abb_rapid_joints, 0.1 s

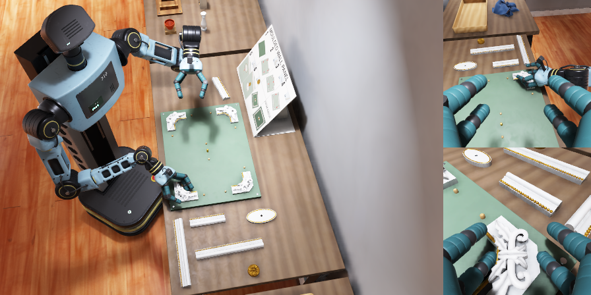R joints 12 19 -47 111 -26 -72 149, 523 -91 47, 84 -8 -54, -9 -100 0, 62, tips 19 -39 131, 19 39 131, -19 30 131, -19 -30 131. L joints 31 35 7 133 -95 97 -97, 425 155 348, 43 -73 -53, -86 -50 0, 63, tips 19 40 131, 19 -39 131, -19 -39 131, -19 39 131. Torso joints 685. Base. Camera 986 -597 1486, -26 46 -85, 86 51 1
T_ROB_R: MoveAbsJ [11.8,19.3,-47.4,111.2,-26.1,-71.8,149.2], vmax, fine, tool0;
T_ROB_R: g_MoveTo 61.9;
T_ROB_R: Set_thumb [18.6,-38.9,131.0];
T_ROB_R: Set_index [18.6,39.2,131.1];
T_ROB_R: Set_middle [-18.6,30.0,131.3];
T_ROB_R: Set_ring [-18.6,-30.3,131.4];
T_ROB_L: MoveAbsJ [30.9,34.8,7.3,132.5,-94.6,96.5,-96.7], vmax, fine, tool0;
T_ROB_L: g_MoveTo 63.0;
T_ROB_L: Set_thumb [18.6,39.7,130.9];
T_ROB_L: Set_index [18.6,-39.5,131.0];
T_ROB_L: Set_middle [-18.6,-39.5,130.8];
T_ROB_L: Set_ring [-18.6,39.3,131.3];
Set_torso [684.9];
Set_base [0.0,0.0,0.0];

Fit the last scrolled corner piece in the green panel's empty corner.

T_ROB_R: g_MoveTo 65.9;
T_ROB_R: Set_thumb [18.6,-40.9,131.0];
T_ROB_R: Set_index [18.6,41.2,131.1];
T_ROB_R: Set_middle [-18.6,32.2,131.3];
T_ROB_R: Set_ring [-18.6,-32.7,131.5];
T_ROB_L: g_MoveTo 62.5;
T_ROB_L: Set_thumb [18.6,39.5,130.9];
T_ROB_L: Set_index [18.6,-39.2,131.0];
T_ROB_L: Set_middle [-18.6,-39.6,130.8];
T_ROB_L: Set_ring [-18.6,40.1,130.9];
Set_base [0.1,0.1,0.0];
